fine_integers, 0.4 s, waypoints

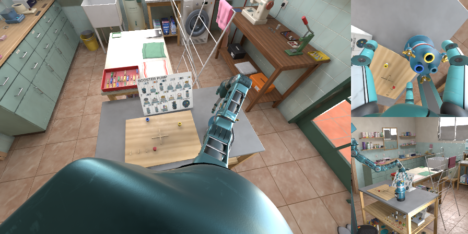R 663 90 305, 7 -5 -100, -70 -72 -1, 148, tips 0 -84 153, 73 42 152, -72 42 152. Base. Head 34 57. Camera 88 39 934, 45 31 -84, 56 -83 0
66320,9037,30487,28908,-11698,1252,14780,0,-8373,15299,7253,4188,15222,-7221,4169,15228,0,0,0,5996,9989

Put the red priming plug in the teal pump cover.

64371,10295,31136,29257,-10798,978,12829,0,-7155,15238,6156,3561,15229,-6210,3621,15238,-1,0,0,5993,9989
